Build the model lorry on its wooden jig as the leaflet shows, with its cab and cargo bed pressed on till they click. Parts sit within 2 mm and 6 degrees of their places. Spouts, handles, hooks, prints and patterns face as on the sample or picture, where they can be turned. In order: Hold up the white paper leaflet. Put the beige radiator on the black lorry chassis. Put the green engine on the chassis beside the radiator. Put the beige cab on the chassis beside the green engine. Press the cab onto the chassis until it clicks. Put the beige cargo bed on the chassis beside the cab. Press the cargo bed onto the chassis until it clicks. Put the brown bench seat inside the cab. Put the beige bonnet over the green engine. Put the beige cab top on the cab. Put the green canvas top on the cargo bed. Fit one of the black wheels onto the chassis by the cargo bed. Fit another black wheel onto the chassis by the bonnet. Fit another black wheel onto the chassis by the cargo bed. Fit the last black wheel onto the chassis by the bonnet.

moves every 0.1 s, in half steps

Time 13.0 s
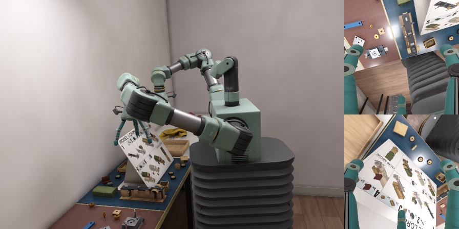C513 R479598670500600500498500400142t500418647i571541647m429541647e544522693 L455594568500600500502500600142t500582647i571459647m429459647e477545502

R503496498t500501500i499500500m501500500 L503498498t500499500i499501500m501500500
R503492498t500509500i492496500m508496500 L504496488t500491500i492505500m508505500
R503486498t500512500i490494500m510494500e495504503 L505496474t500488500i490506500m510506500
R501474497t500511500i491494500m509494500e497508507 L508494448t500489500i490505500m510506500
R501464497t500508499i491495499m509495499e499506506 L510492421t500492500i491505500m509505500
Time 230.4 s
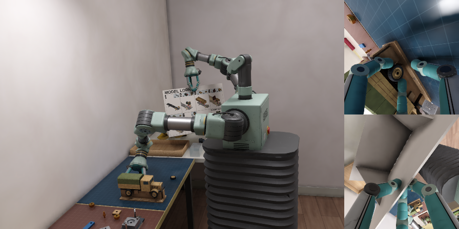C513 R528574751508597475530474408000t500492646i505505646m495505646e585539737 L444663595483567428516574565042t500529646i526488647m474486646e470580583

Li501495501m498497501
Li500498500
hold
hold
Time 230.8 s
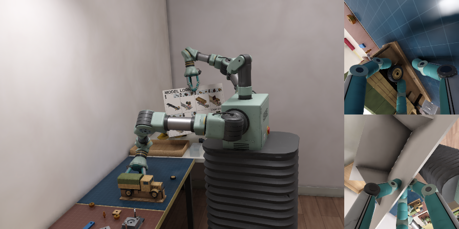C513 R528573751508597475530474408000t500492646i505505646m495505646e585539737 L444663595483567428516574565045t500530647i526485647m473485647e470580583

L505496504
L506494512499500502500i500499499
L509492522496502502500
L509492522
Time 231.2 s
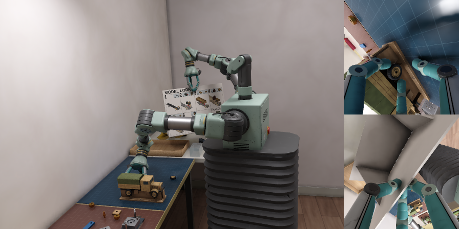C513 R528573751508597475530474408000t500492646i505505646m495505646e585539737 L445662598482567428516575565045t500530647i526485646m473484647e470580585

L508494516
Li500500501
hold
hold
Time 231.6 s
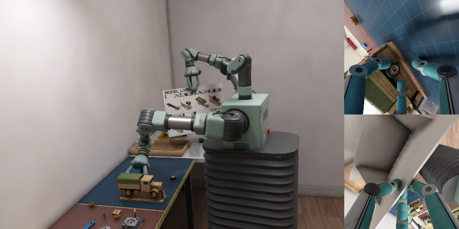C513 R528574751508597475530474408000t500492646i505505646m495505646e585539737 L445662599482566427516575564045t500530647i527484647m473484647e471580588

hold
hold
Lt500495500i496503500m504503500
L501496496i495503500m505503500
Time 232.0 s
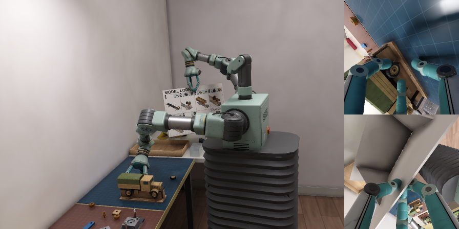C513 R528573751508597475530474408000t500492646i505505646m495505646e585539737 L445662599482566427516575564041t500528647i525486647m475485647e471580588

Lt500495500i495503500m505503500
Lt500495500i495503500m505503500
L501496496t500495500i495503500m505503500
Lt500495500i495503500m505503500
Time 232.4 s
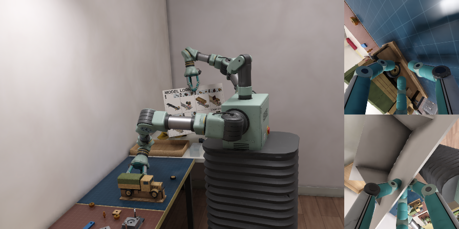C513 R528573751508597475530474408000t500492646i505505646m495505646e585539737 L445662599482566427516575564029t500522647i520489647m480489647e471580587

L501496496t500495500i495503500m505503500
Lt500495500i495503500m505503500
L502496494t500495500i494503500m505503500
Lt500495500i494503500m505503500
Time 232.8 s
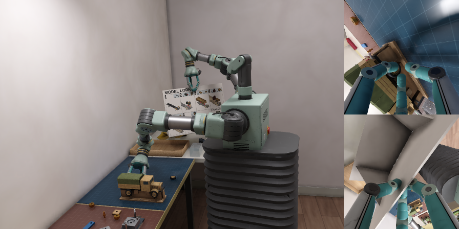C513 R528573751508597475530474408000t500492646i505505646m495505646e585539737 L445662599482566427516575564014t500515647i513492647m486492647e471579587

Lt500495500i494503500m505503500
Lt500495500i494504499m506503499
Lt500495500i494504499m506503499
L501496496t500495500i495503500m505503500
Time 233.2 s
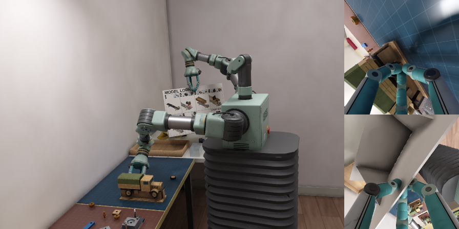C513 R528573751508597475530474408000t500492646i505505646m495505646e585539737 L445661599482566427516575564001t500509647i507496647m492496647e471579587

L500496493t500495500i497502500m504503500
L498496489t500496498i495503497m505503497
L498498483t500494497i492504496m507504496
L497498478
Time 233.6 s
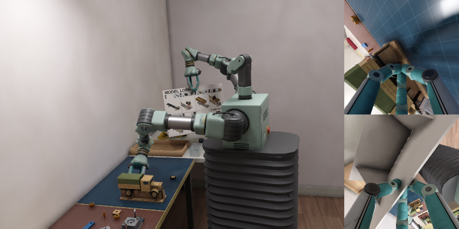C513 R528574751508597475530474408000t500492646i505505646m495505646e585539737 L445661597482566427516575564000t500508647i506497648m493496647e471579586

L498498476499502502500
L498496476
L498496473
L496496469
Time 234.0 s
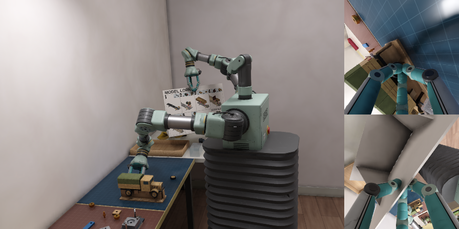C513 R529574751508597475529474408000t500492646i505505646m495505646e585539737 L444661595480566427517576563000t500509647i506499647m493498647e470578584

L494496468500500500500t500494497i493501496
L494496465t500494497i494500497
L493498462m506500498
L491500458t500493496
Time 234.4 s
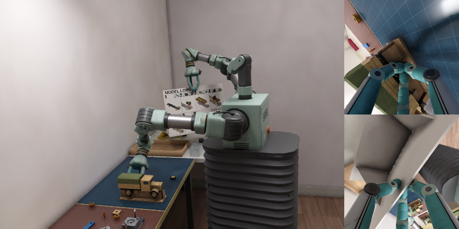C513 R529574752508597475529474408000t500492646i505505646m495505646e585539737 L444660594480566428518575564001t500512648i506503646m494503645e470577582

Lt500492496
L492502464t500492496i494495499m505496499
L495504476
L498506489i494493499
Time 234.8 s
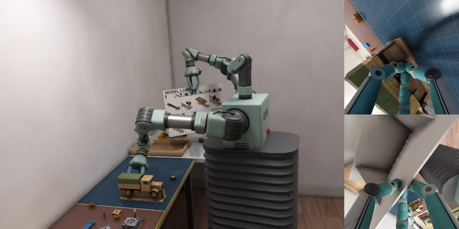C513 R529574752508597475529474408000t500492646i505505646m495505646e585539737 L444660594480566428518575564004t500514649i506505645m494505644e469577581

L503508500t500491496m505493500
L506506509
L508500516m504495499
L510492523i495496499
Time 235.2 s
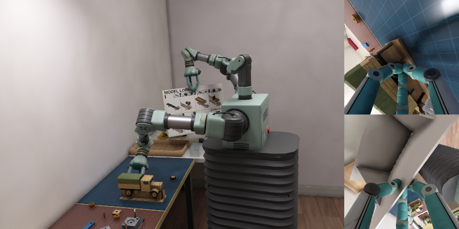C513 R528573750508597476530474408000t500492646i505505646m495505646e585539737 L444661595481566427517575564000t500510647i506499646m494498646e470578584

L511480531
L512472537t500496498
L511474528
hold
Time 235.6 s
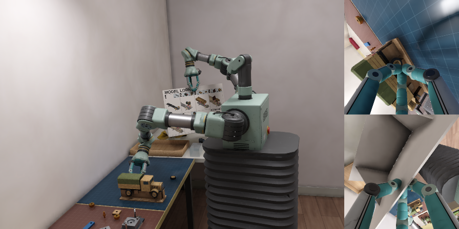C513 R529574751508597475530474408000t500492646i505505646m495505646e585539737 L446657601480565427517576563000t500509647i506497646m493497646e472576588

hold
hold
Lt500496498
hold
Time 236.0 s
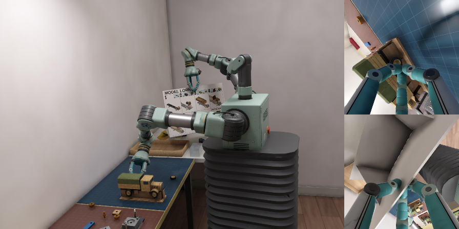C513 R528573751508597475530474408000t500492646i505505646m495505646e585539737 L446657601480565427517576563000t500509647i506497646m493497646e472576589

L501496498i496500498m504501498
L506486502508502493500t500503500i502496500m498497500e495500486
L512474507516504485500t500516501i515490501m486491501
L531466516534506471500t500518500i522486501m479487501
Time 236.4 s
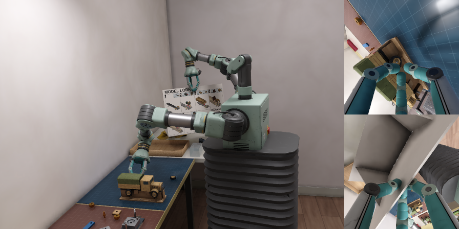C513 R528574751508597475530474408000t500492646i505505646m495505646e585539737 L447655602483570430521572567016t500518647i513491647m487492646e471575587

L550466527551510459500t500520500i520488500m481489501
L571472539568514446500i512493500m488493500
L588478549580518440500t500506500i505498500m495497500
L599486555587520438500i501500500
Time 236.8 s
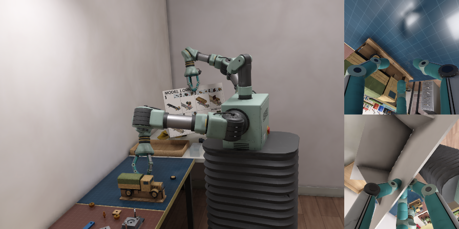C513 R529573751508597475530474408000t500492646i505505646m495505646e585539737 L459652610502592460542535583050t500533647i528483647m472483647e468572570

L605496557590522440500
L608504556595522444500m500501500
L608512556595522447500i500501500
L602520554597520451500
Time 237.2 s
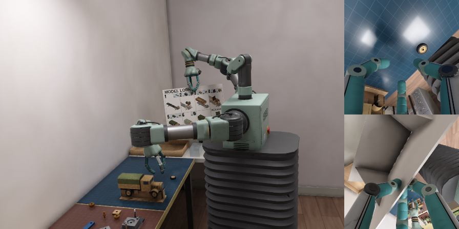C513 R528573751508597475530474408000t500492646i505505646m495505646e585539737 L476654621529596506555478580049t500533647i529483647m472484647e467585549

L594526551594518455500t500499500i499501500m501500500
L577532541583514463500m501500500
L560536533572510471500
L540536523553506480500
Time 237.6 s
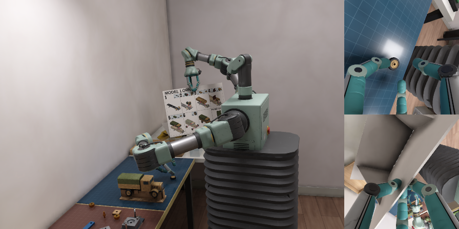C513 R529573751508597475530474408000t500492646i505505646m495505646e585539737 L488658629548577542553437556048t500532647i528484647m472484647e472605536

L525532514535504486500
L514522505
L507512500510500497500
hold
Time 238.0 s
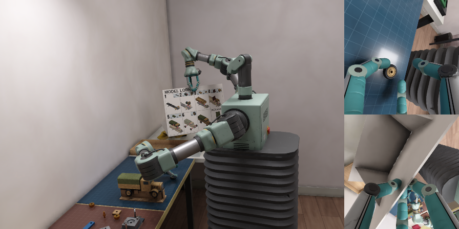C513 R528574751508597475530474408000t500492646i505505646m495505646e585539737 L490662630552570549550428548048t500532647i528484647m472484647e475613533

hold
hold
hold
L501506498
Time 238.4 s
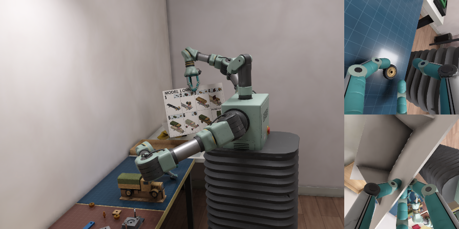C513 R529574751508597475530474408000t500492646i505505646m495505646e585539737 L491662630552570550550428548048t500532647i528484647m472484647e475613532

L501512498
L501518498
L501518498
L502516497
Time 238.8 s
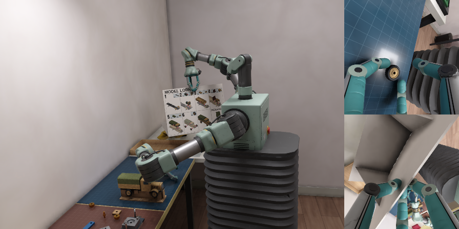C513 R528574751508597475530474408000t500492646i505505646m495505646e585539737 L490664630552570550550428548048t500532647i528484647m472484647e476614533

L502510497
hold
hold
L501500498
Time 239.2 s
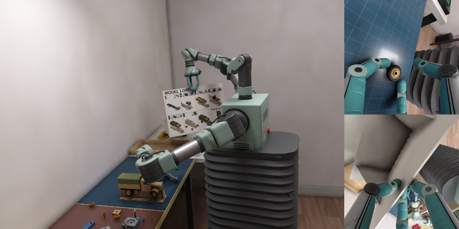C513 R528573751508597475530474408000t500492646i505505646m495505646e585539737 L490666630552570550550428548047t500532647i528484647m472484647e476615533

hold
hold
L502500497t500495500i496502500m504502500
Li495502500m509505500
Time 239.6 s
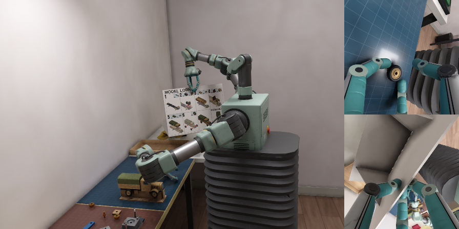C513 R528574751508597475530474408000t500492646i505505646m495505646e585539737 L490666630552570550550428548043t500529647i526486647m474486647e476615533

L502500497t500494500i495502500m505502500
Lt500494500i495502500m505502500
Lt500495500i499500500m501500500
Lt500498499i495502498m506503498
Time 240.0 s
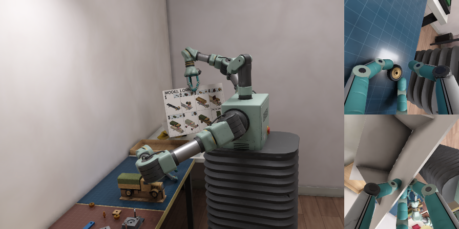C513 R528574751508597475530474408000t500492646i505505646m495505646e585539737 L490666630552570550550428548033t500522647i523487647m478488647e476615533

Lt500496497i491505496m510505495
L501496498t500492496i486508494m515508493
L499484494493500502500i486507494
L498472489484498505500t500496498
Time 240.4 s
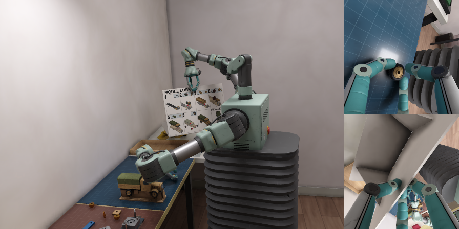C513 R528574751508597475530474408000t500492646i505505646m495505646e585539737 L490666630551571549551429549024t500515643i522492646m480493645e476615533

L494460475463494512500
L490458460442490521500
L482460441420484533500
L477466428407480540500
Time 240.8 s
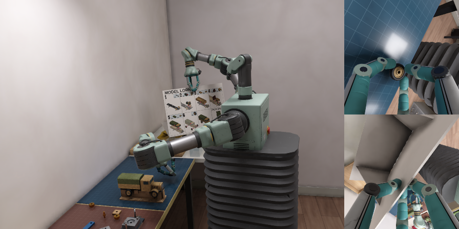C513 R528573751508597475530474408000t500492646i505505646m495505646e585539737 L489661625543585531554449567023t500515642i522493646m480494645e471603537

L470472417401478548500
L469478412399476554500
L466486409401476558500
L467492408403476562500
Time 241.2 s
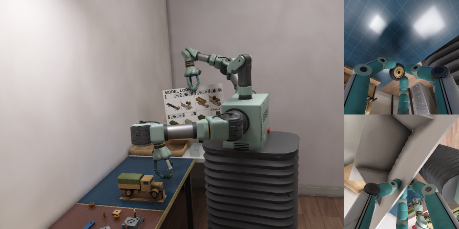C513 R528574751508597475530474408000t500492646i505505646m495505646e585539737 L483658609514597478548513587023t500515642i522493646m480494645e467585551

L469500412409478564500
L471506416415480563500
L476512429427484557500
L481518443440488550500
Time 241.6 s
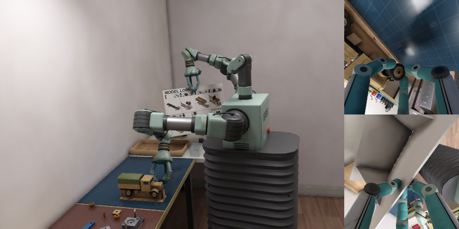C513 R528574751508597475530474408000t500492646i505505646m495505646e585539737 L477659595489578438527562574023t500515642i522493645m480494645e468576571

L487522458458494536500
L491522468475496524500
L496516479
hold
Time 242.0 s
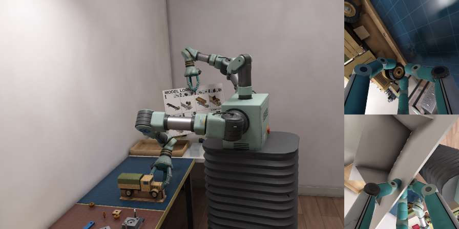C513 R528574751508597475530474408000t500492646i505505646m495505646e585539737 L476662591482566427516575564023t500515642i522493645m480494645e469579581

hold
hold
hold
hold
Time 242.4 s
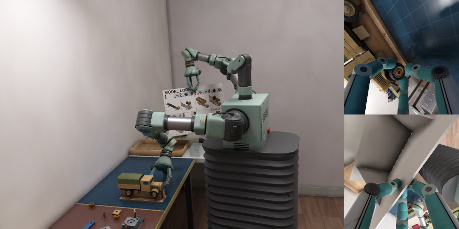C513 R528573751508597475530474408000t500492646i505505646m495505646e585539737 L476662590481566427516575564023t500515642i522493645m480494645e469579581

hold
L502498491500502500500
L501498488501504498500
L501496486
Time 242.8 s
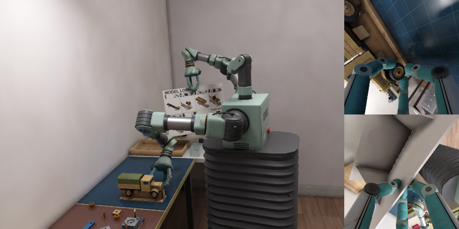C513 R528574751508597475530474408000t500492646i505505646m495505646e585539737 L476663590481566427517575564023t500515642i522493645m480494645e469579581

L500496487
L500496487
L500498487
L498496486
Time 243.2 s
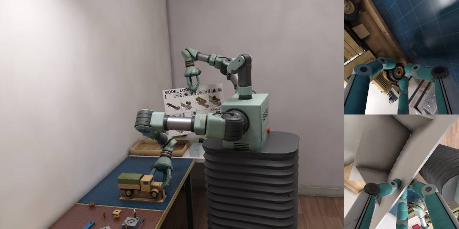C513 R528573751508597475530474408000t500492646i505505646m495505646e585539737 L475662588481566428518575564023t500515642i522493645m480494645e469578579

L498496483
L498496483
L498498483
L499498484
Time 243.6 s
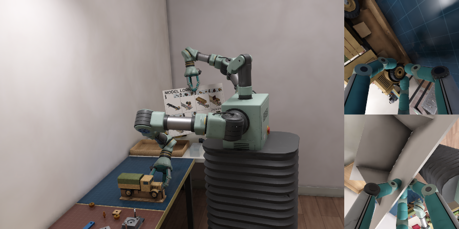C513 R529574751508597475530474408000t500492646i505505646m495505646e585539737 L475662586481566428518575564023t500515642i522494645m479495645e469578578

L498498486
hold
hold
L502500497i487500496
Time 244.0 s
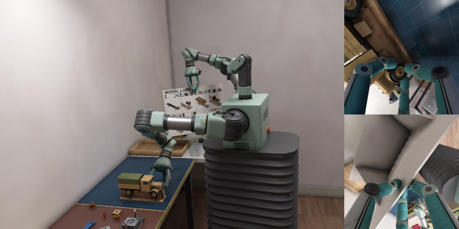C513 R529574751508597475530474408000t500492646i505505646m495505646e585539737 L475662586480566428518575564023t500515642i522495645m479496645e469578577

L503500502
hold
L503500502
hold
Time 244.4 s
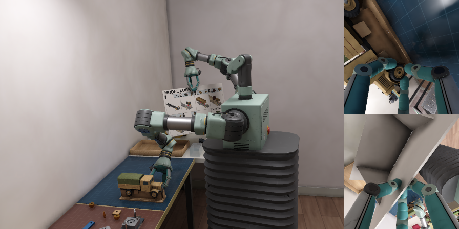C513 R528573751508597475530474408000t500492646i505505646m495505646e585539737 L475662586481566427517575564023t500515642i522493645m479495645e469578577

hold
hold
hold
hold
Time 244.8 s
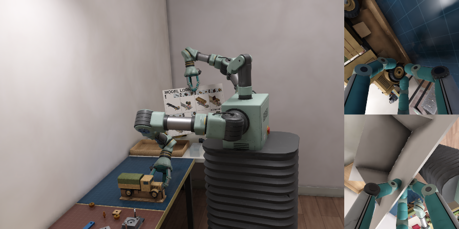C513 R528574751508597475530474408000t500492646i505505646m495505646e585539737 L475662586481566427517575564023t500515642i522493645m480494645e469578578

hold
L503502500t500502501i489502496m511502496
L503504502t500507503i495499499m504498499
Lt500513504i502495501m496494501
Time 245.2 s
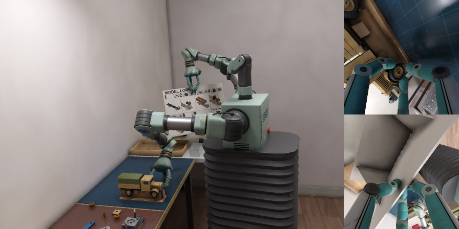C513 R529573751508597475530474408000t500492646i505505646m495505646e585539737 L475663587481566427518575564028t500519644i523491646m479493645e469578578

L502502501t500513503i504494501m493492501
Li504493500m494492501
Li503495500
Li501497500m499498500
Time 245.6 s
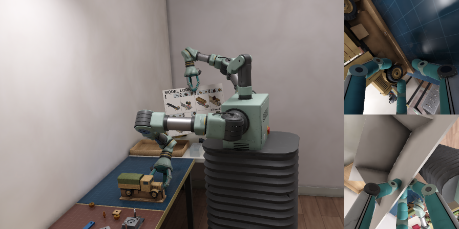C513 R528574751508597475530474408000t500492646i505505646m495505646e585539737 L475663587481566428518575564044t500530646i526486646m473484646e469579579

hold
hold
L504496505i501498501
L505494514
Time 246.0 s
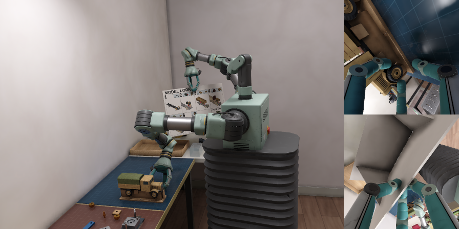C513 R528573751508597475530474408000t500492646i505505646m495505646e585539737 L475663588481566428518575564045t500530646i526485647m473484646e469579579

L506494522499498502500
L506492522
L505494516i500501499
hold
